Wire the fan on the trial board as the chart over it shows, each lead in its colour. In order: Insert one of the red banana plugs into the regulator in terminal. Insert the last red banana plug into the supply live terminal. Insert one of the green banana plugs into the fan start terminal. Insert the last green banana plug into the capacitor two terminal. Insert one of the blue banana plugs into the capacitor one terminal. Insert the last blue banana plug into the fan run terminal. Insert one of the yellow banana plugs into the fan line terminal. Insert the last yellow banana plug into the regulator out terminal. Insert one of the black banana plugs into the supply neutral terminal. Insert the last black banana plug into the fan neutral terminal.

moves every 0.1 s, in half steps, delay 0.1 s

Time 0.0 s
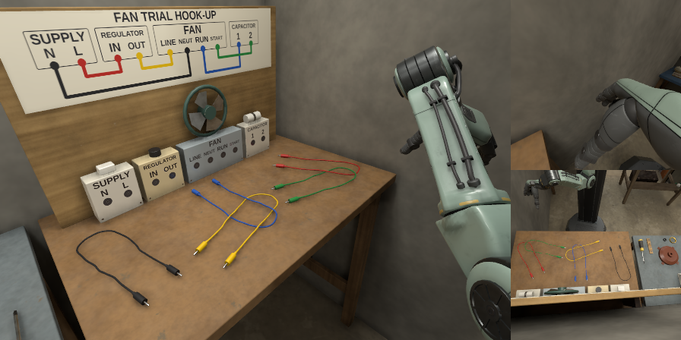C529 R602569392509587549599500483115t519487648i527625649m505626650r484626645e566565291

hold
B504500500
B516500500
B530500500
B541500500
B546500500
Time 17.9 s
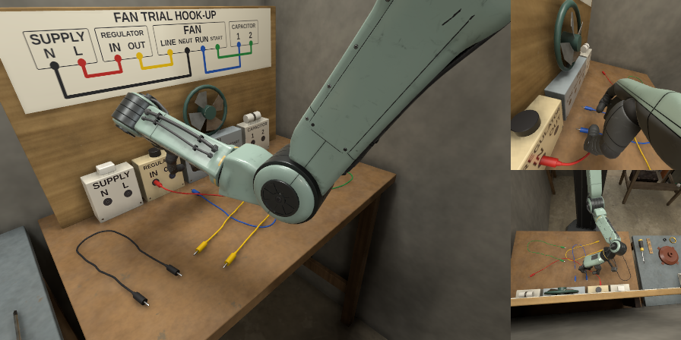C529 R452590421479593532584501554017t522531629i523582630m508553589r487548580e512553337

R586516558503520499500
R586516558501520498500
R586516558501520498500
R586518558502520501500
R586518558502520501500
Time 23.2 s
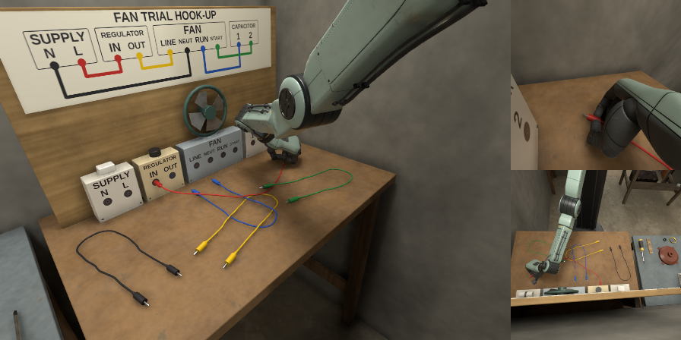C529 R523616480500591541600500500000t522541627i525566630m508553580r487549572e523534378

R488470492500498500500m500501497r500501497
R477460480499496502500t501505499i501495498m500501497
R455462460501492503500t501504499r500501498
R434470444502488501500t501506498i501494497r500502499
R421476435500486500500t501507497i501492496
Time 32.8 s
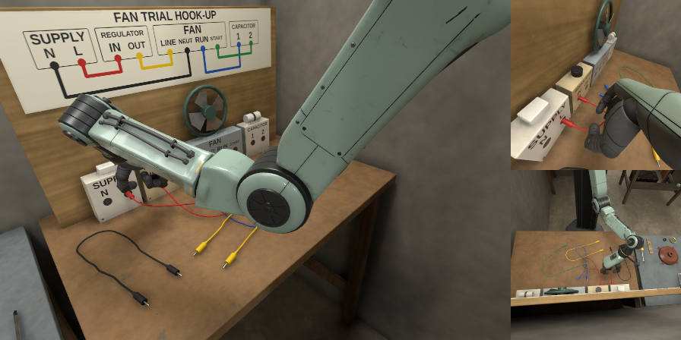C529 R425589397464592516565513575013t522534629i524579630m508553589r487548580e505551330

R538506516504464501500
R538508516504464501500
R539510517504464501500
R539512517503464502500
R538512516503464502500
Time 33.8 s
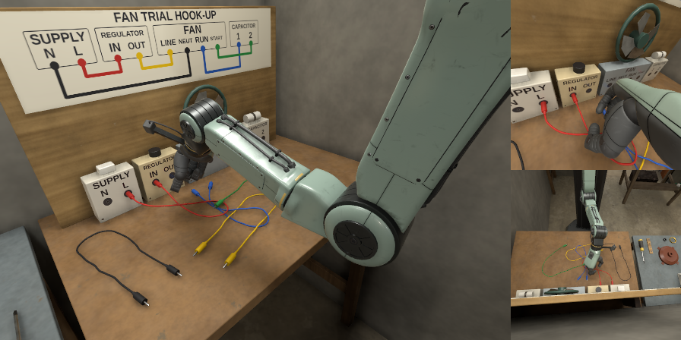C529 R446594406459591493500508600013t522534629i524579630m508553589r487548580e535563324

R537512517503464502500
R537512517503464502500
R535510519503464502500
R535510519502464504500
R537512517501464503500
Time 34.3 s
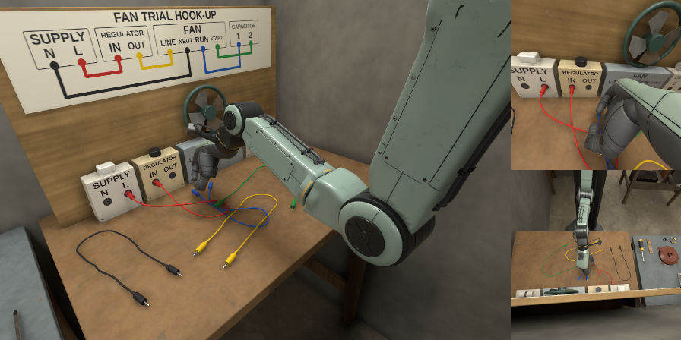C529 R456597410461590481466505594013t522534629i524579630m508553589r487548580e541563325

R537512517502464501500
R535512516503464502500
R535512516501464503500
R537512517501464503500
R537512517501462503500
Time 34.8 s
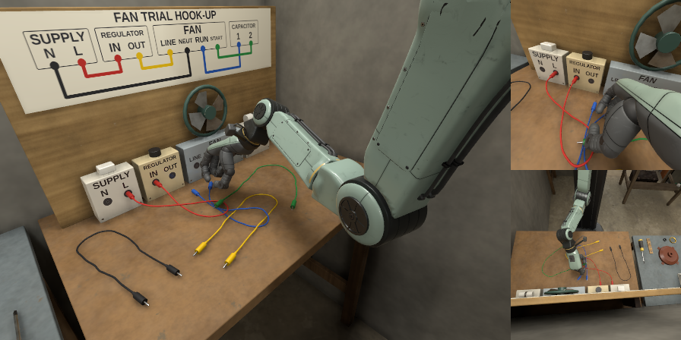C529 R466601414467590470435502576013t522534629i524579630m508553589r487548580e542562332

R535514516501464503500
R530514513501470503500
R522514510500476500500
R513516506500486500500
R503516502
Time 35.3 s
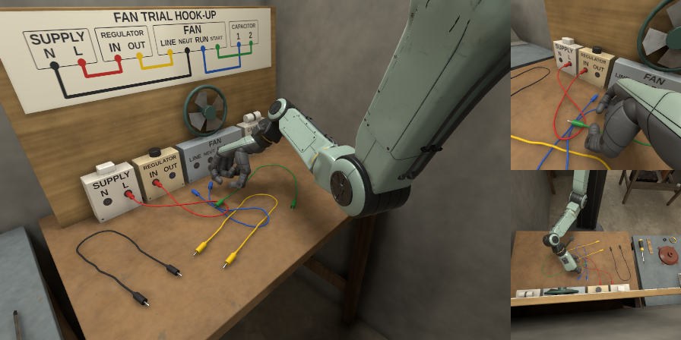C529 R474605418475589462416500555013t522534629i524579630m508553589r487548580e541559343

R501512498
hold
hold
hold
R491510484t500503500i500497500
R481520470t500501500i500498500
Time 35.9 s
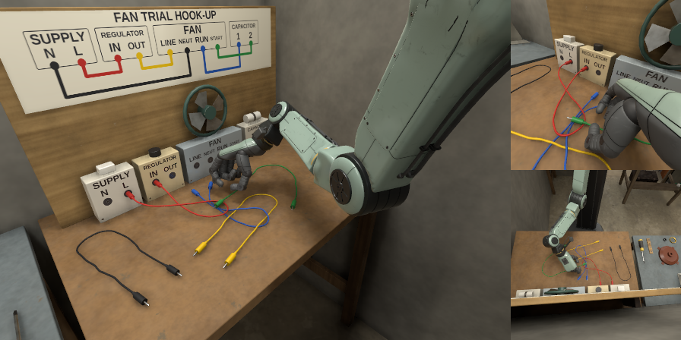C529 R474607417475589462416500554013t522534629i524579630m508553589r487548580e541559344

R477520463t500504498i500496498m500500498r500500498
R477514465500502500500t500501500i500498500m500500501r500500501
R487520477t500501500i500498500m499500500r499500500
R496524492t500504499i501495499m500500498r500501498
R500520500t500500501i500500501m500500501r500500501
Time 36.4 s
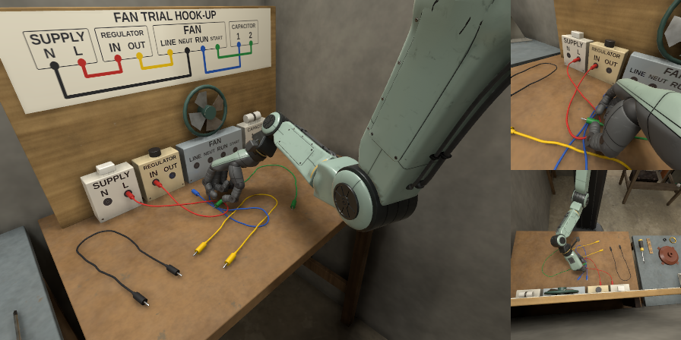C529 R469612409475589462416500555008t523537628i524575630m508552589r487548580e541561338

R500512500t500499501r500500501
R500506500i499503501m500500502
hold
hold
Rt500501501i500499501
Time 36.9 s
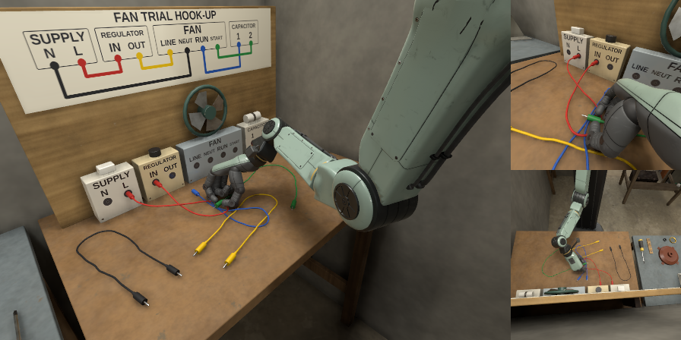C529 R469615409475589462416500555006t523538628i524574630m508552590r486549580e541561338

Rt499504501i500496501
hold
Rt500504500i501495500
Rt500504499i501494499
hold
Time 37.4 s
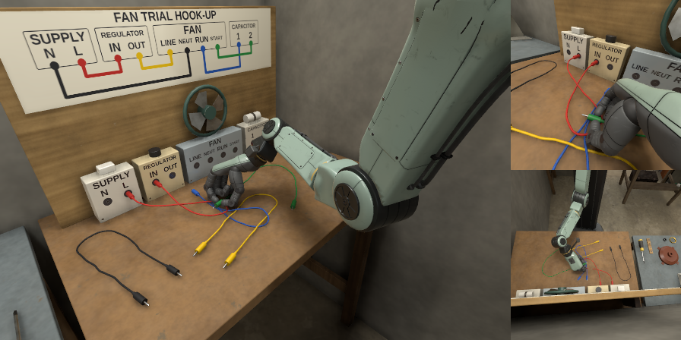C529 R470615409475589462416500555001t523541629i524570631m508552590r486549580e541561338

Rt499501499i500498499
Rt500505497i501495497m500500497r500500497
Rt501509495i502491495m500499496r500500496
Rt501510495
Ri501491496m500500496r500500497
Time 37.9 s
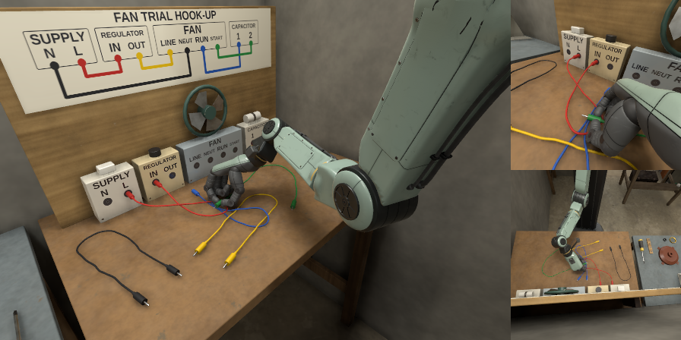C529 R469615409475589462416500555000t523542628i525568630m508552586r486549577e541561338

Rm500500496r500500497
Rm500500496r500500497
Rm500500496r500501497
Rm500500496r500501497
R500500500
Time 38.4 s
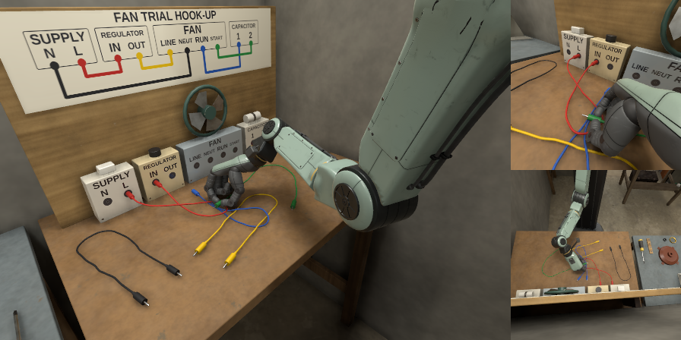C529 R469615409475589462416500555000t523542628i525567630m508552580r486549572e541561338

R500494500m500501497r500501497
R500486500
R502470504500506500500
R505460511502512501500t501510496m500501498r500501498
R510464521503522502500
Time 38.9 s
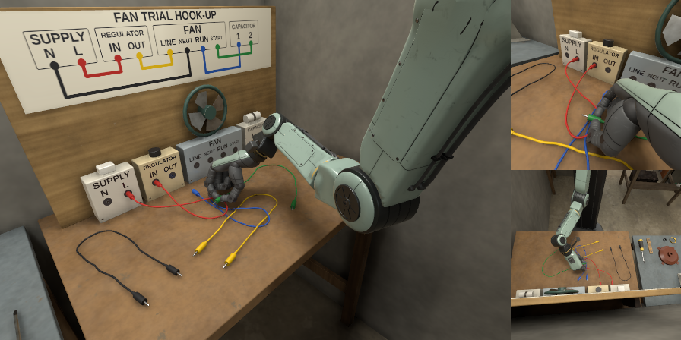C529 R470610410474589463418500558000t523542628i525567630m508553577r486550569e542561337

R513476528502532504500
R514484529502534504500
R514488529503534502500
R514490529503536502500
R514494529503536502500
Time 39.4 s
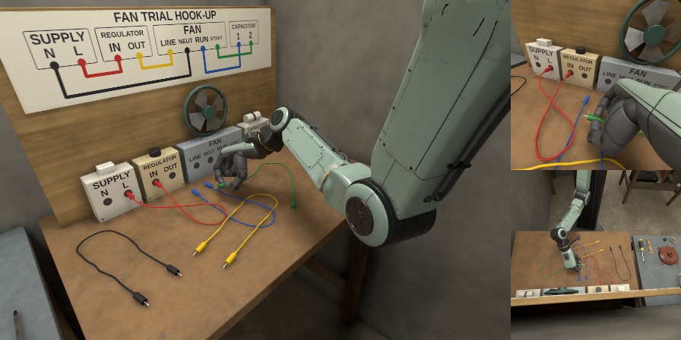C529 R473605418462589475439496579000t523543629i525567631m508554575r486551567e544563331

R514494529503534502500
R514494529504534501500
R514496529504536501500
R514496529504536501500
R514496529504536501500
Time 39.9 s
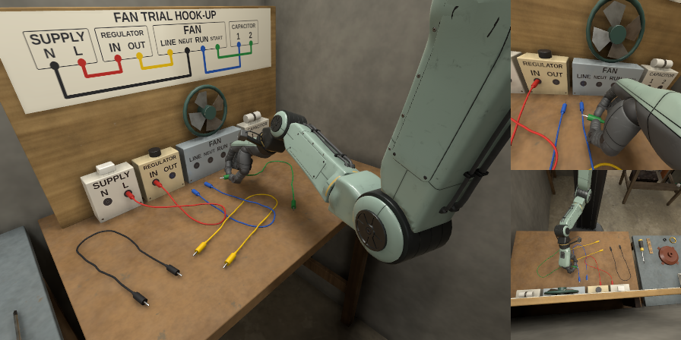C529 R477603427455589492469493595000t523543629i525567631m508554575r486551567e546564325

R513494528504536501500
R514496526504536501500
R514496526504534501500
R514496529504534498500
R514494529504536498500
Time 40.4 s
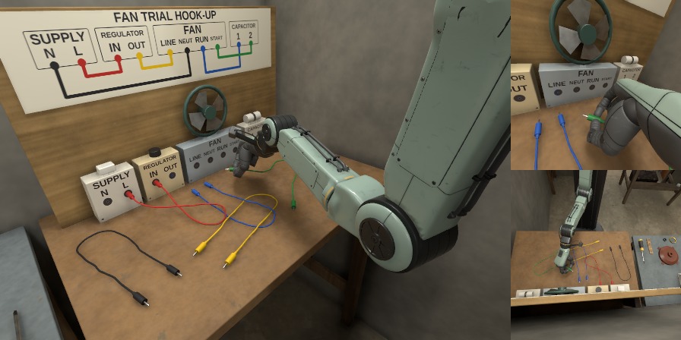C529 R481601436454588511502489599000t523543629i525567631m508554575r486551567e546564322

R513496528503536499500
R513496528503536499500
R514496529504536498500
R513494531506534499500
R511494529504534498500
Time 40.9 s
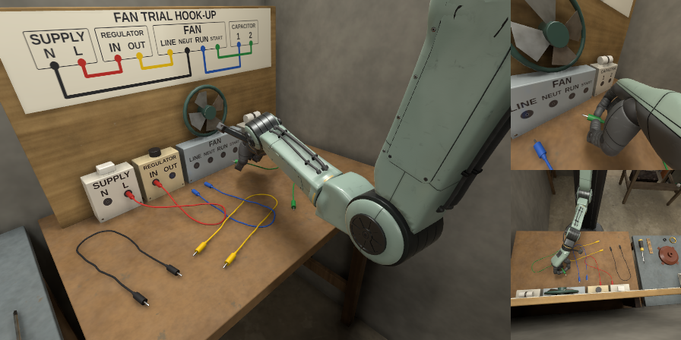C529 R485600445462588528536486592000t523543629i525567631m508554575r486551567e543564325

R511494529504536498500
R511494529504536498500
R510496531502536497500
R509496533502536497500
R508496534502534497500
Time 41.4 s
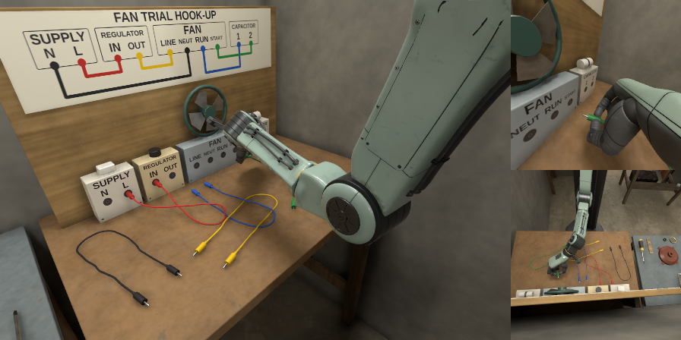C529 R489599454475587542564483575000t523543629i525567631m508554575r486551567e536561333

R504496534502532497500
R498498532502526497500
R491502528501516496500
R487506523
R489504512500502500500
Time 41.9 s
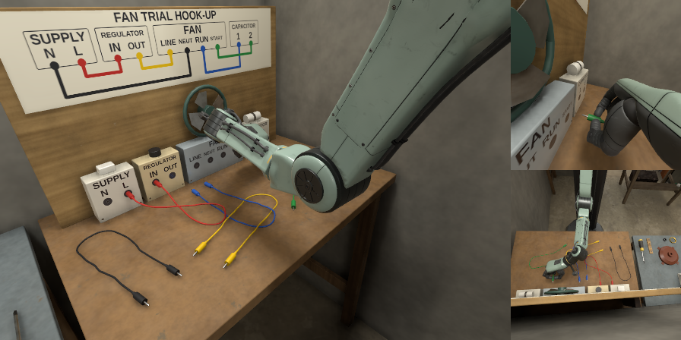C529 R489599463488587548579479558000t523543629i525567631m508554575r486551567e526556345

hold
R500498500
hold
hold
R489504509498496499500
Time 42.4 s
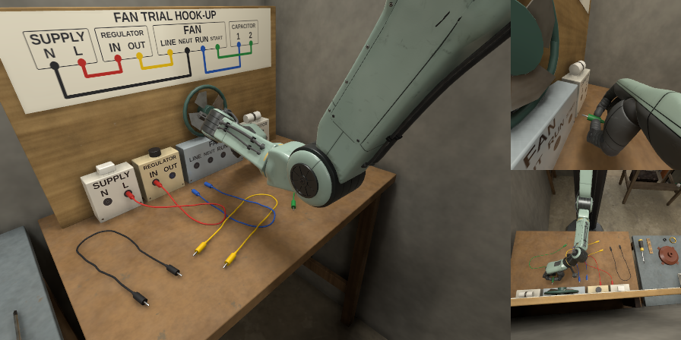C529 R488599464488587548579479557000t523543629i525567631m508554575r486551567e524554347

R480508518497494498500
R485512514497496498500
R494516506
R496512502
R499506502
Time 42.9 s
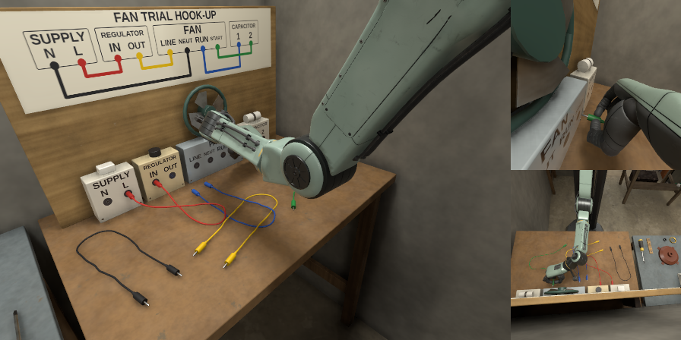C529 R485602467488588546577479560000t523543629i525567631m508554575r486551567e522552350

R498502503
R498502503
R495500504
R494500506
R494498506
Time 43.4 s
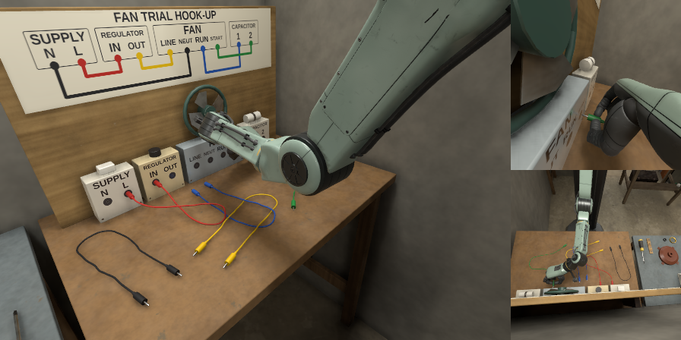C529 R484603468488588546577479560000t523543629i525567631m508554575r486551567e521552351

R497500505
R498500503
R495498504
hold
hold
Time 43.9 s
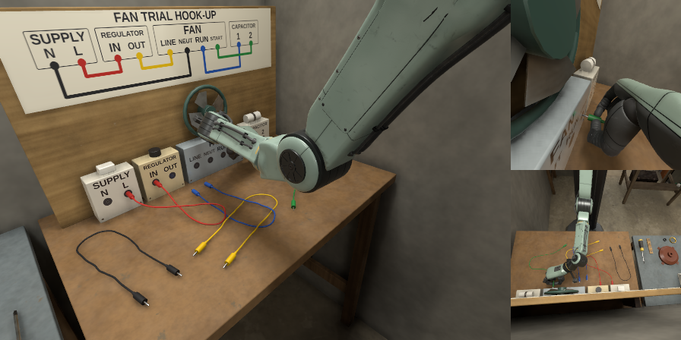C529 R483603468488588546577479560000t522543628i525567631m508554575r486551567e520551352

hold
R501500498
R506500494
R508502496
R506504499
R501502503
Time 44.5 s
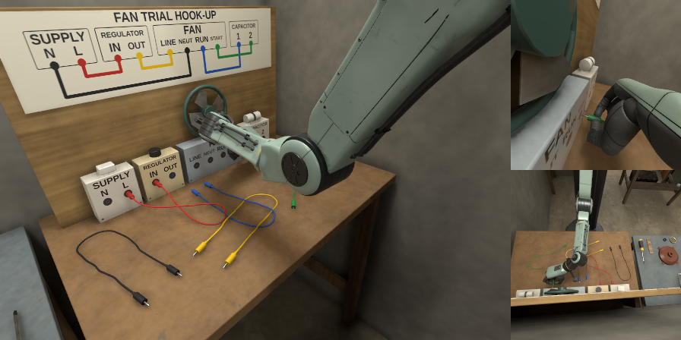C529 R484603468488588546577479560000t522543629i525567631m508554575r486551567e521552351

R497502505
R496500507
R495500504
R496498502
hold
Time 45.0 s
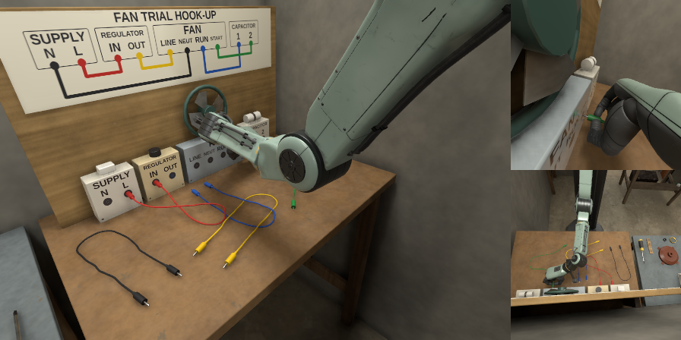C529 R484603469488588546577479560000t522543629i525567631m508554575r486551567e521551352

R499500502
hold
hold
hold
R496498502505502503500t502517491i503485491m500500502r500500501
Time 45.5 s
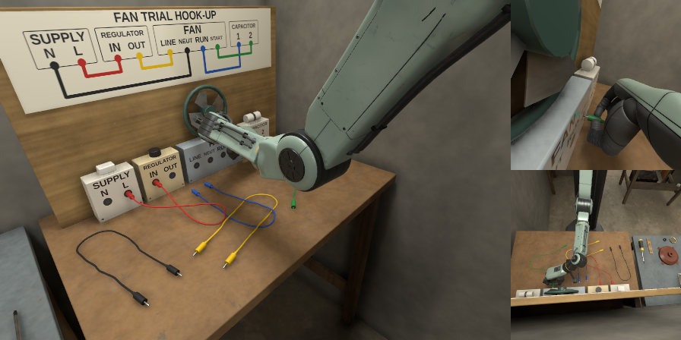C529 R483603469488588546577479560000t522543629i525567631m508554575r486551567e520551353

R491496503508504506500t504525485i505477484
R487496508t505528482i506475481m500500501
R484494513t505528482i505473481
R485496514497498498500m500500499r500500499
R488494514497496498500i506473480
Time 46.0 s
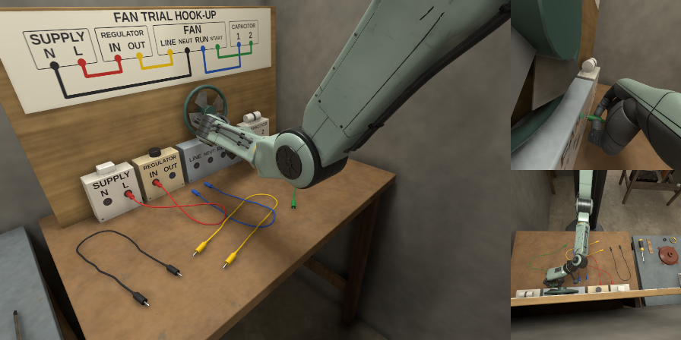C529 R482603470487586549579479558000t521544628i524568631m508554577r486551568e519550354

R490492515497494498500
R491494513495494497500
R493494510497496498500
R492494509500496500500
hold
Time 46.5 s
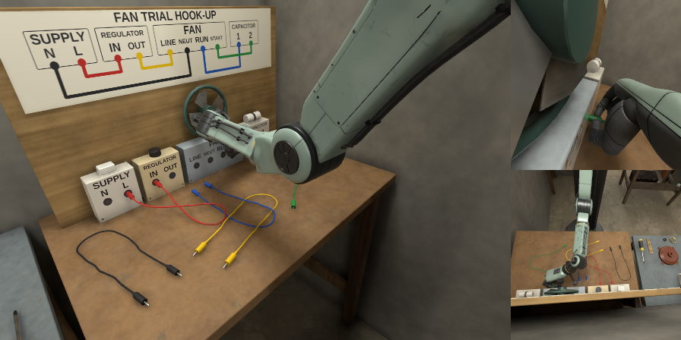C529 R481603471488589545576479562000t521544629i525568631m508554576r486551567e518549355

hold
R498494503
R501494498t505522487i505479486
R502494497t501508496i501492496
Rt499500500i501500500
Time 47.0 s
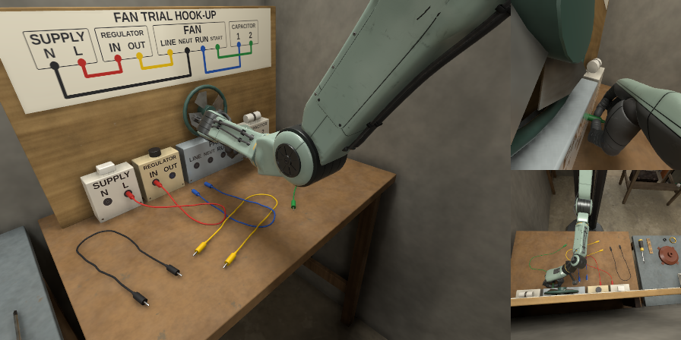C529 R481603471487588545575479562000t522544629i524568631m508554576r486551567e519549354

R501496498t499499500i500501500
hold
Rt500499499i499501499
Rt500497499i499503499
Rt501492499i499508499m500499504r500499504
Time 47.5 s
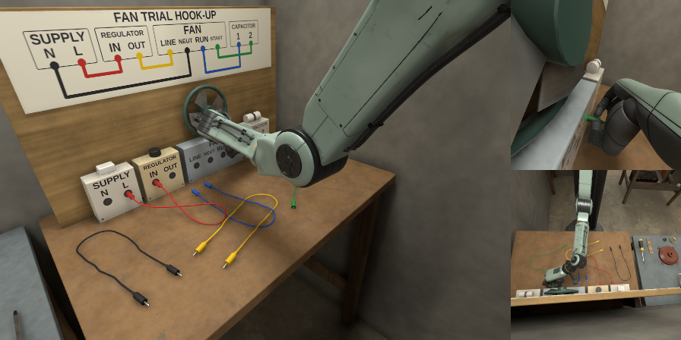C529 R481602471487588545575479562001t521542629i524569631m508554576r486551567e519550354

Rt501490501i499510500m500499508r500497507
Rt501494500i499507500m500498509r501497508
Rm500500507r500499507
Rt500501500m500500506r500500505
Rr500500504
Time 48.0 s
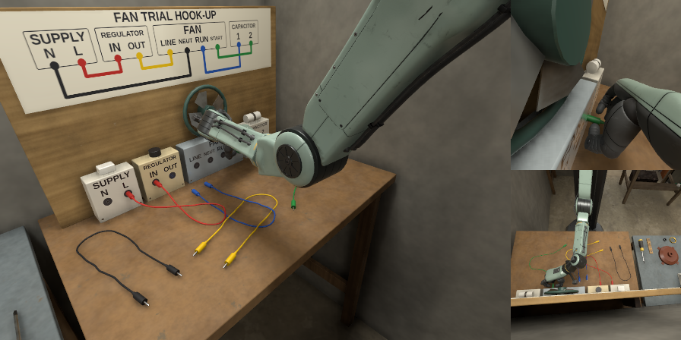C529 R482602471487588545575479562013t522533628i523579631m508552586r487548577e520550354

hold
R501496498
R505490496
R509484490
R521476476500494500500
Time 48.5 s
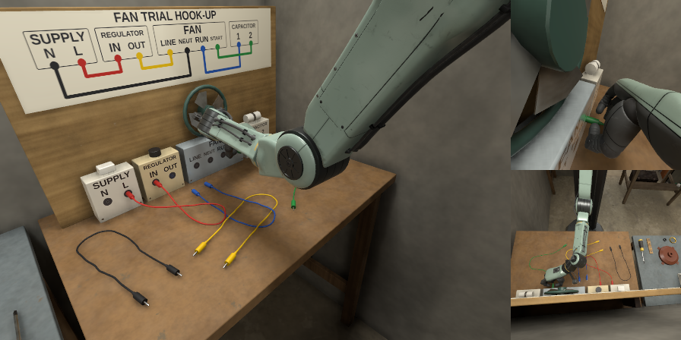C529 R482601470487588545575479562013t522534629i523579631m508552589r487548580e520550354

R531470465497486501500
R535476463497476501500
R533488465498466503500
R532498466498464503500
R528502469496464502500
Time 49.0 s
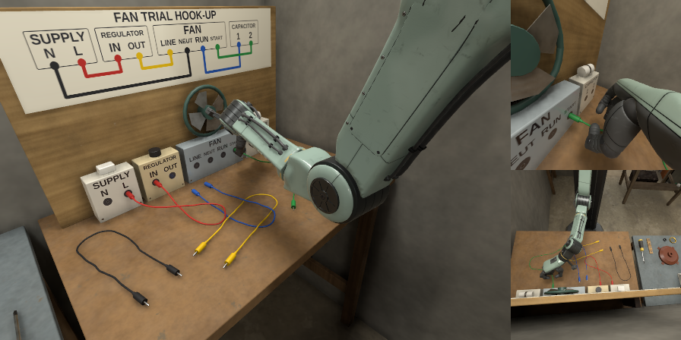C529 R490595461476589539561482577013t522534629i523579631m508552589r487548580e532558341

R525504471497464501500
R523504472499464502500
R523504472496464502500
R523504472496464502500
R525504474497464501500
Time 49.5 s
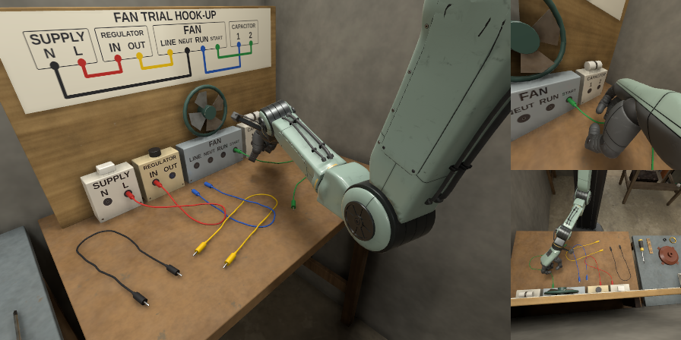C529 R496596452464590526531485594013t522534629i523579631m508552589r487548580e543563330

R525506474497464501500
R522506474496464499500
R521506473496464499500
R521506473497462501500
R522506474496462499500
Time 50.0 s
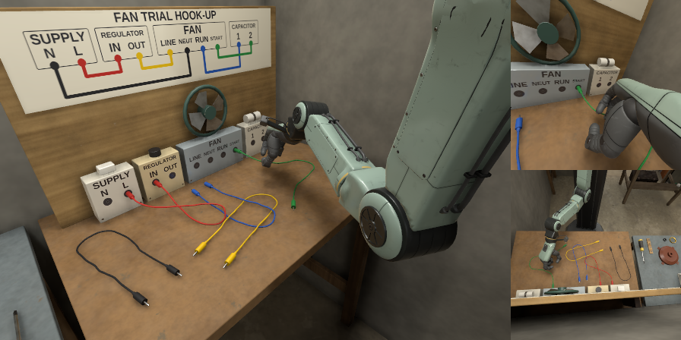C529 R503598444458590510497488599013t522534629i523579631m508552589r487548580e548564325

R522506474496464499500
R522504474496464499500
R522506474496464499500
R522506474496464499500
R522506474495464497500
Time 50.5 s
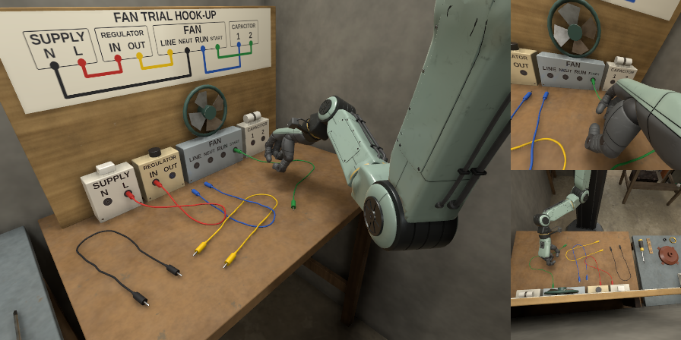C529 R509599436458590492463491592013t522534629i523579631m508552589r487548580e550563328

R521506476495464497500
R521508473497462498500
R521506473497462498500
R521506473495464497500
R522504474496464495500
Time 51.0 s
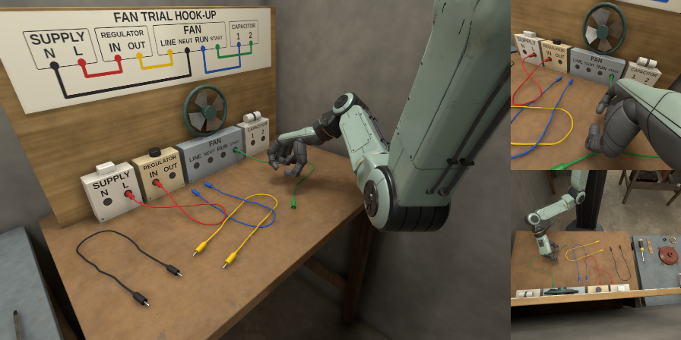C529 R515601427466591476433494574013t522534629i523579631m508552589r487548580e553562336

R522506474498464496500
R521506473498464496500
R522508471496464495500
R521508473496464495500
R517510478497470498500
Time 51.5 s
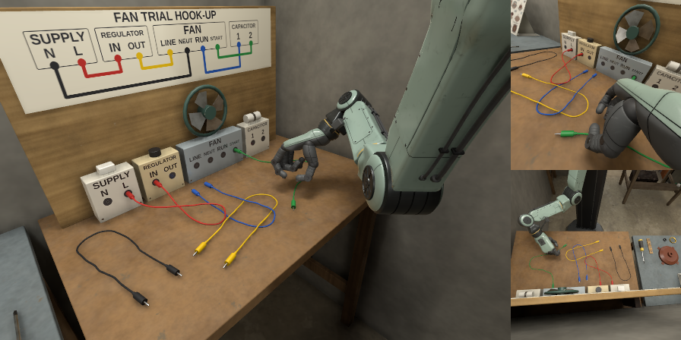C529 R522603419480591465412499547013t522534629i523579631m508552589r487548580e554560343

R514512483498478499500
R508514488499488497500
R503514495499494497500
hold
R499502502
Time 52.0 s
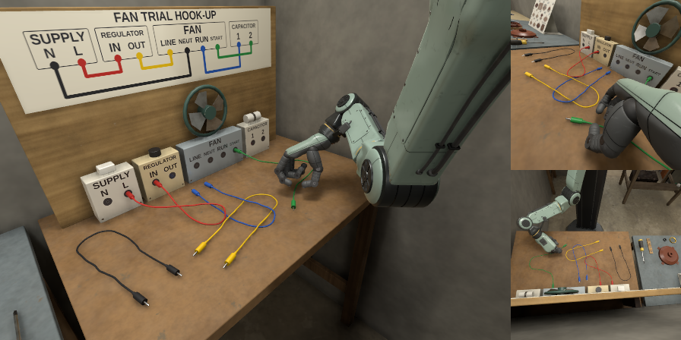C529 R525606416487591461406500533013t522534629i523579631m508552589r487548580e555558346

hold
R500500500
R499502497
R492512483
R486522467
R485524458500502500500
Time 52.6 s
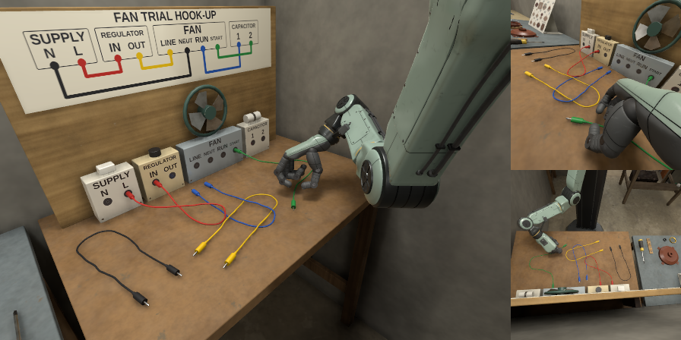C529 R524608414487591462406500533013t522534629i523579631m508552589r487548580e554559345

R485520461
R491522474
R497524491
R498520499
R500514500
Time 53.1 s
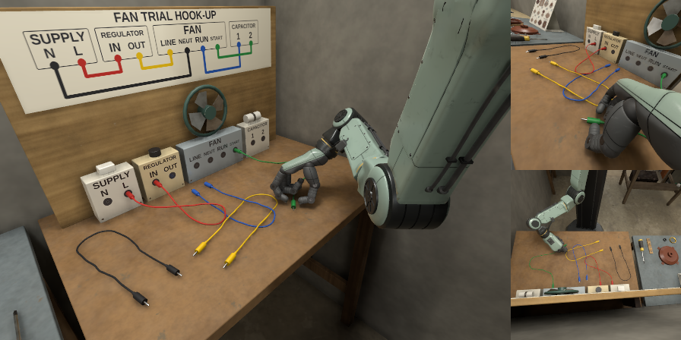C529 R521614406487591462406500534013t522534629i523579631m508552589r487548580e553561337

R500508500
hold
Ri500499500
Rt500501500i500498500
Rt500504500i501495500
